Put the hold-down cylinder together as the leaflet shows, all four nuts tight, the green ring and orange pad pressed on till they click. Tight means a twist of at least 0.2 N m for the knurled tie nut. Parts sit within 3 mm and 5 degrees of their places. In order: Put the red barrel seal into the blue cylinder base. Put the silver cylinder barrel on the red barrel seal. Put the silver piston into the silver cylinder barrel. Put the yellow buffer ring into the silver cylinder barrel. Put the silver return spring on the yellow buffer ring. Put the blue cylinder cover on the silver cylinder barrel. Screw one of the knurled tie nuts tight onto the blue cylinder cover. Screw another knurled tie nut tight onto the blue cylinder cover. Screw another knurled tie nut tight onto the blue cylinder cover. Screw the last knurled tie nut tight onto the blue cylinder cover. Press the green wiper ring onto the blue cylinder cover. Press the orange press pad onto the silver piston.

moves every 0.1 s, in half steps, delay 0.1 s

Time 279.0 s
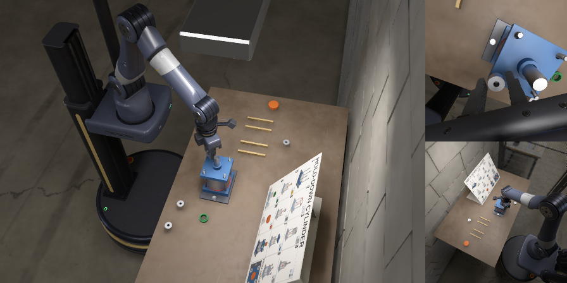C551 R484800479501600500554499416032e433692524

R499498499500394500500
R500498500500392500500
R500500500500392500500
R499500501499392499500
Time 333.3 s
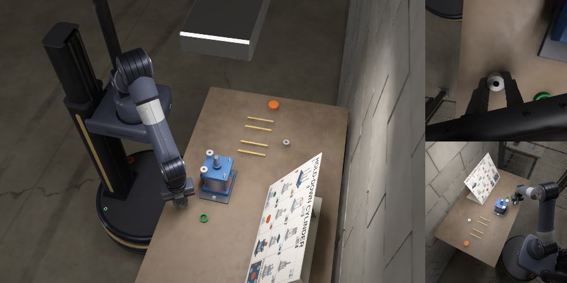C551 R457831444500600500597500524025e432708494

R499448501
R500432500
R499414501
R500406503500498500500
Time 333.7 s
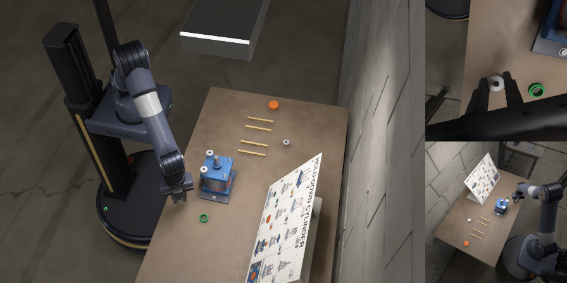C551 R456820444500600500597500524025e429703499

R507418504500490500500
R519440506500482500500
R532452509500474500500
R539460513500468500500
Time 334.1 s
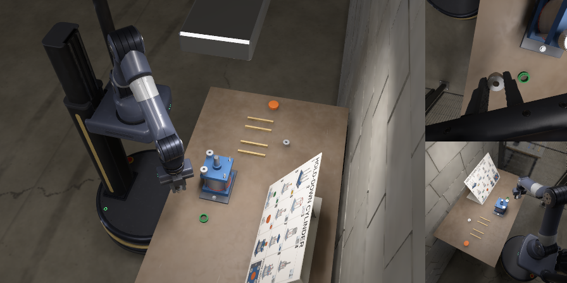C551 R458803445500600500595500531025e426697507

R545466513500464500500
R543472514500464500500
R542476513500464500500
R545478513500464500500
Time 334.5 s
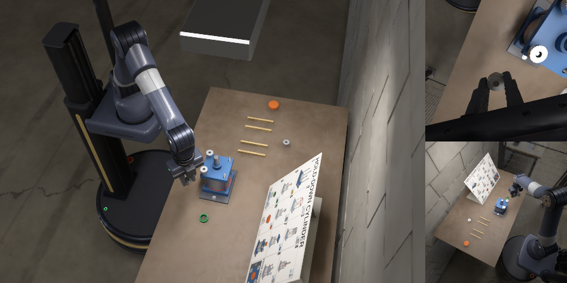C551 R467796448500600500584500554025e429696510

R545482513500464500500
R543484514500464500500
R543484514500464500500
R546486514500464500500
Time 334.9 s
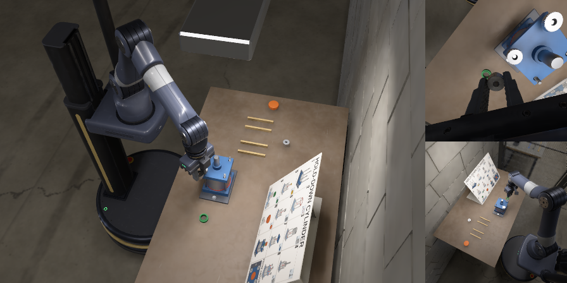C551 R477792451500600500566501575025e432697512

R549488514501464499500
R551490515500464497500
R548496515499468499500
R545500516500472500500
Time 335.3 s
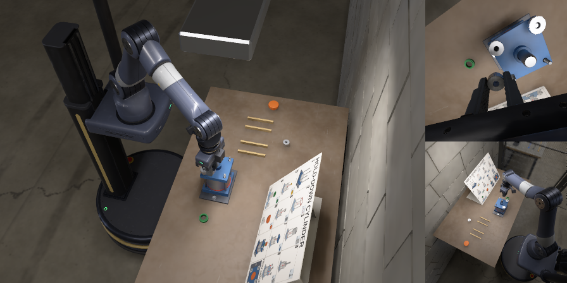C551 R488789454500600500543500590025e437698512

R536504511500480500500
R526506507500486500500
R513502503
hold
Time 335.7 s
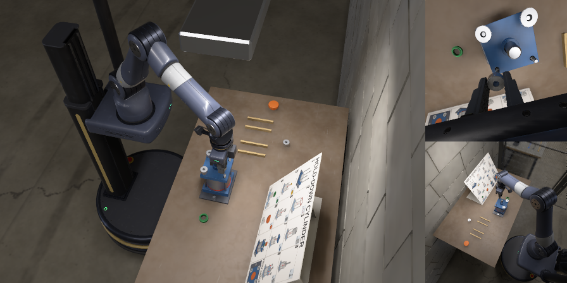C551 R496790456500600499528501596025e441700512

hold
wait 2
R499502501
R500506500501500499500
R500508500
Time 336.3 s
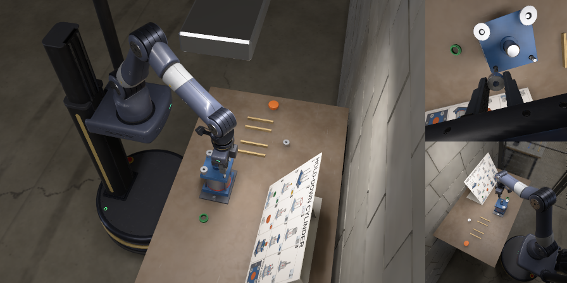C551 R497790456500600499527500596025e442700512

R499508499
R499508499
R499508501
R499508501
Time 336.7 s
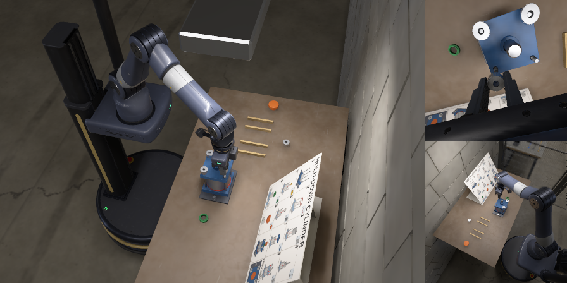C551 R497793456501600500527500596025e442701511

R499508501
R499510501
R499510501
R500508500
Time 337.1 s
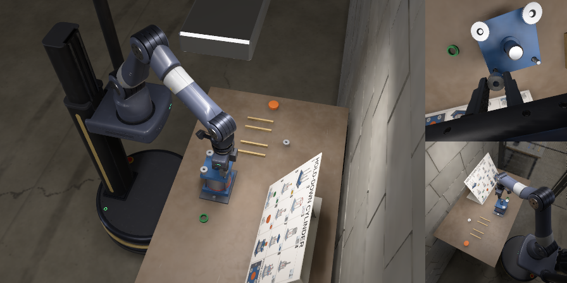C551 R497795456501600500527500596025e443702511

R499508499
R497508500
R499508501
R499508501
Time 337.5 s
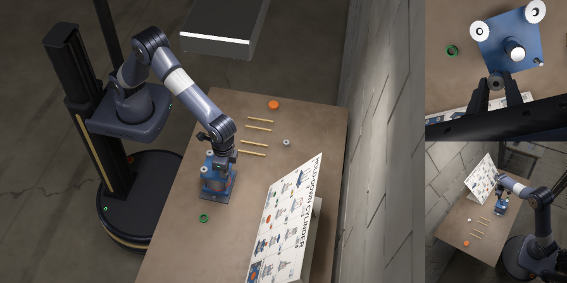C551 R497797456501600500527500596025e443702510

R499510501
R499510501
R499508501
R499506501
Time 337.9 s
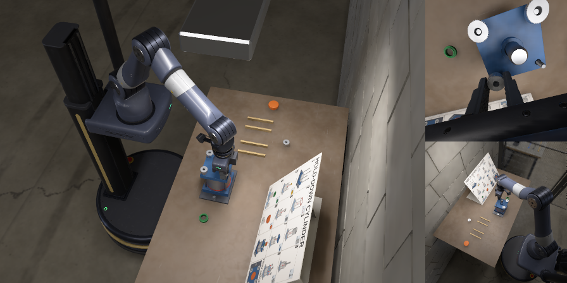C551 R497799456501600500527500596025e444703509

hold
hold
R499502501501542501500
R499502501501584501500
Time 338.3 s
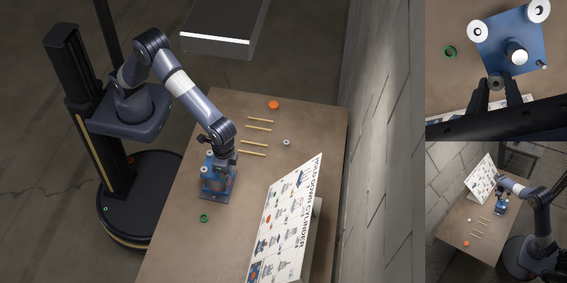C551 R497800456501600500527500596025e444703509

R499502501500600500500
R499502501500602500500
R499502501501602501500
R499502501501600501500
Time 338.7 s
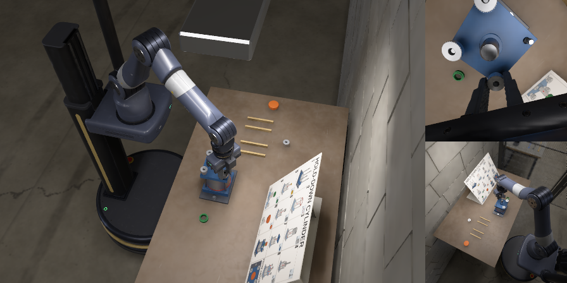C551 R497800456500600500582500557025e444703509

R499502501501602501500
R499502501500602500500
R499502501500602500500
R499502501501602501500
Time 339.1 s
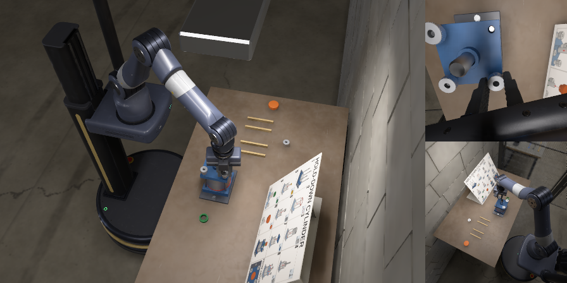C551 R497800456500600500599500486025e444703509

R499502501501602501500
R499502501500602500500
R499502501500602500500
R499502501501602501500
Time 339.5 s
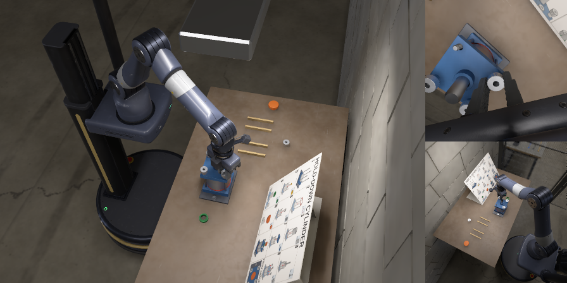C551 R497800456500600500562500422025e444703509

R499502501501602501500
R499502501501602501500
R499502501501602501500
R499502501501596501500
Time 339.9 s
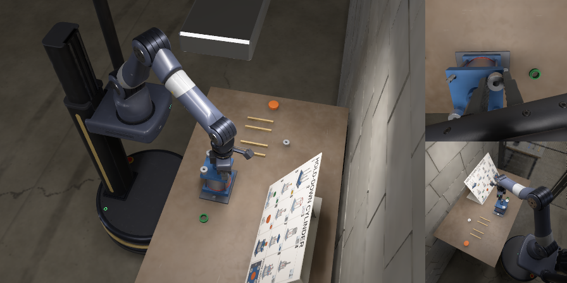C551 R497800456500600500492500400025e444703509

R499502501501560499500
hold
hold
hold
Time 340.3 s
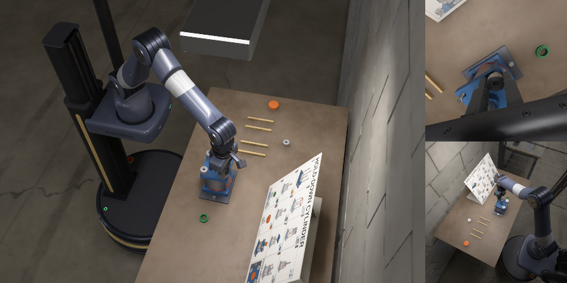C551 R497800456501600500449500414025e444703509

R499498501500500500500
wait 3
R499498501500500500510
R499498501500500500507
hold
hold
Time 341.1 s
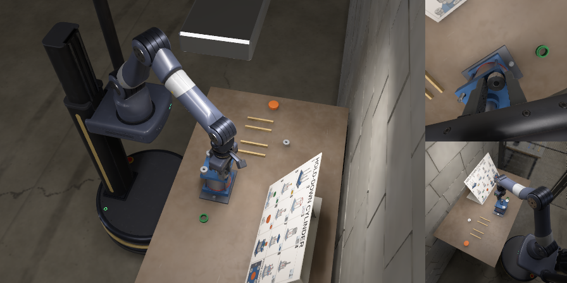C551 R497800456500600500449500414032e444703509

R499500499500484500500
R499502499500444500500
R499502501500410500500
R499500501500396500500
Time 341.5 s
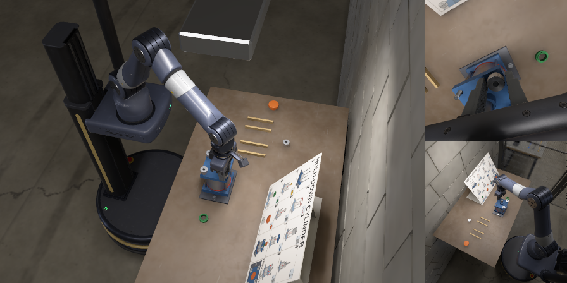C551 R497800456500600500459500409032e444703509

R499498501500392500500
R499498501501394499500
R499498501501394499500
R497500500499396499500
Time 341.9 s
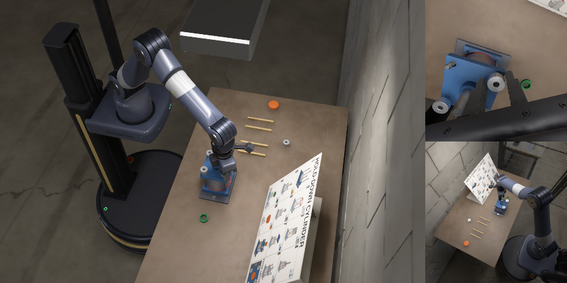C551 R497800456500600501544500410032e444703509

R497500500499392499500
R499498501500392500500
R500498500500394500500
R499500501499394499500
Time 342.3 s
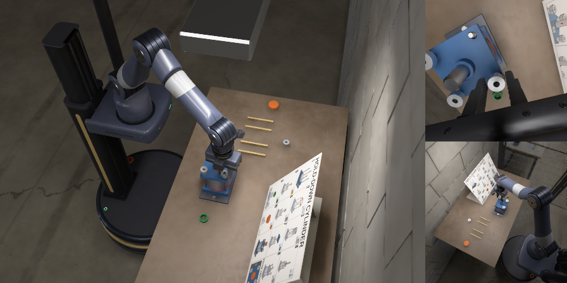C551 R497800456500600501595500468032e444703509

R499500501499394499500
R499498501500394500500
R500498500500394500500
R497498500500396500500
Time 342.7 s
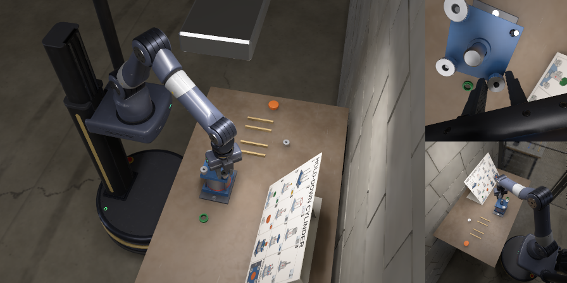C551 R497800456500600500589500546032e444703509

R497498500500394500500
R499498501499394499500
R499500501500392497500
R499500501500394500500
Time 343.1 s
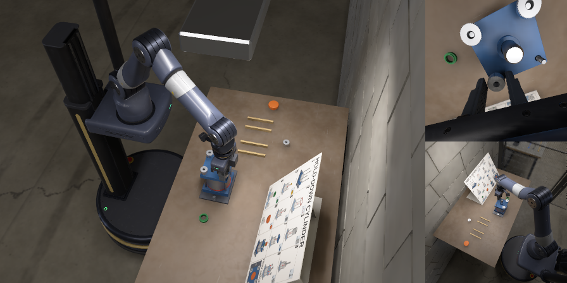C551 R497800456500600500529500596032e444703509

R499500499500394500500
R499498501499394499500
R499498501499394499500
R499498501500394500500
